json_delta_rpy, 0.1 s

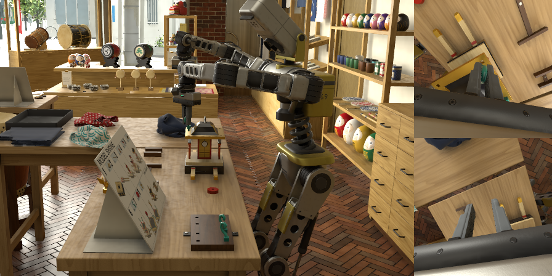R 377 -417 327, -9 -24 -97, -94 34 0, 30. L 430 -78 219, 0 0 -100, 57 -82 0, 8. Base. Camera 769 1826 640, -21 -95 -24, -98 21 2

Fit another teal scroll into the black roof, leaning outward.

{"left": {"grip": 0.00}}
